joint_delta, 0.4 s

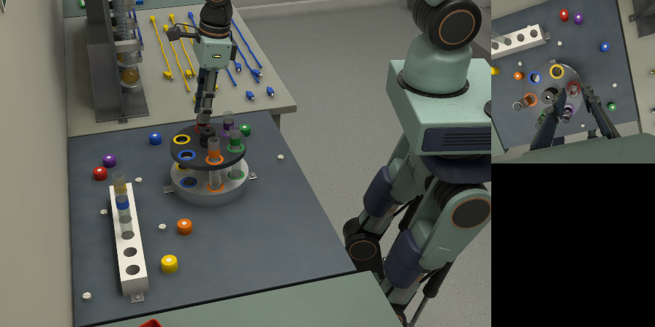R joints -6 28 -11 112 14 32 -27, 528 -14 162, 17 3 -98, 22 -98 1, 35. Torso joints 421. Camera 462 1125 853, -2 -80 -59, -100 3 -1

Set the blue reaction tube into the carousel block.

R467474487471478553544500
